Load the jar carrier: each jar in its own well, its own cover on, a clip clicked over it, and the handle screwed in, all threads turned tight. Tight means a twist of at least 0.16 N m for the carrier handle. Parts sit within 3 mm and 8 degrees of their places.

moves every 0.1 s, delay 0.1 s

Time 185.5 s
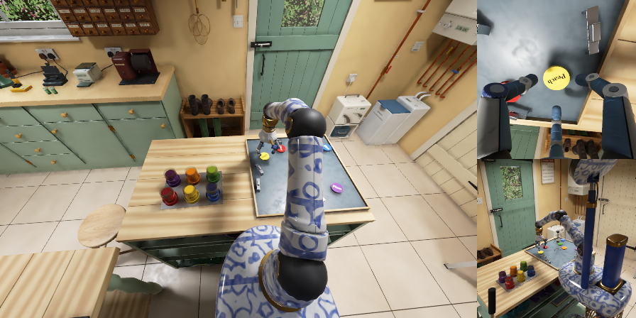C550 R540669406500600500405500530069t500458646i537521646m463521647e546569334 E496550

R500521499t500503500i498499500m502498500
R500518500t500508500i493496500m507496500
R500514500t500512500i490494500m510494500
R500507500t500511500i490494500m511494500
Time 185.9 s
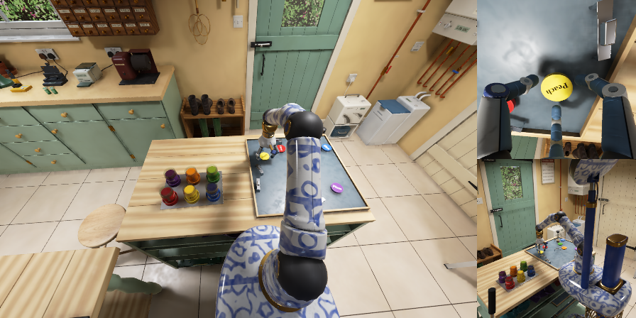C550 R540677406500600500405500530063t500461647i535520646m465520647e546573336 E496550

Rt500503499i497498499m504498499
Rt500505498i492496497m508495497
Rt500509496i487493495m513492494
Rt500510497m514492495
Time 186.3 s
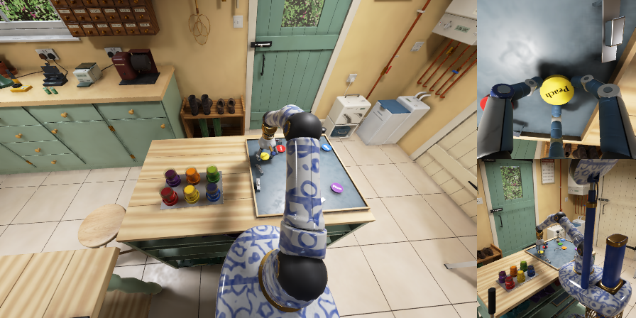C550 R540679406500600500405500530052t500467646i530517646m470517647e546574337 E496550

hold
hold
R499490499
R497480498
R487475492
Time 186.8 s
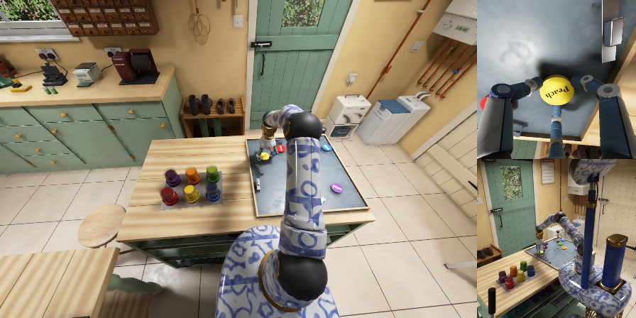C550 R540678406500600500405500530050t500468646i529517646m471517646e546573336 E496550

R476475484500498500500
R466477477500491500500
R461480473500486500500
R457483471500484501500
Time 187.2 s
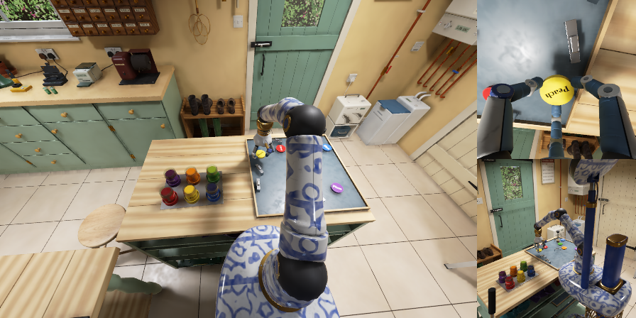C550 R531667400500600500403500525050t500468646i529517646m471517646e542563330 E496550

R455484469500485501500
R455486469500486500500
R455486469499487500500
R454486469499487500500
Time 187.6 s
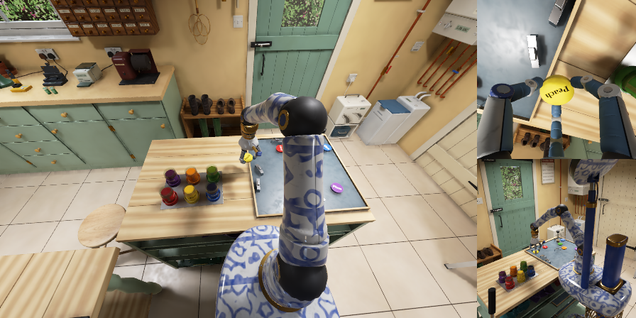C550 R512661387500600502400500503050t500468646i529517646m471517646e536554322 E496550

R454486469500487500500
R454487469500487500500
R455487469499487500500
R455486469499487501500
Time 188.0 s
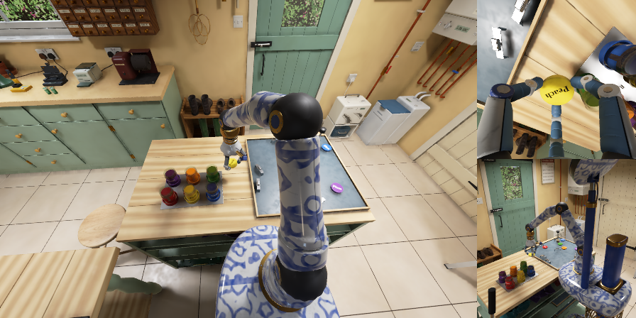C550 R493655374500600502401500484050t500468646i529517646m471517646e529548315 E496550

R454486469500487501500
R454486470500487501500
R454488469499486500500
R455490469500485500500
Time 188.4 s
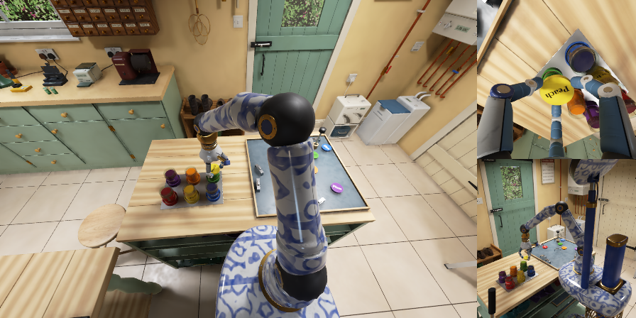C550 R473649361499600502406500465050t500468646i529517646m471517646e523545309 E496550

R456494470500484501500
R460501473500487501500
R466508478500492500500
R477515485500496500500
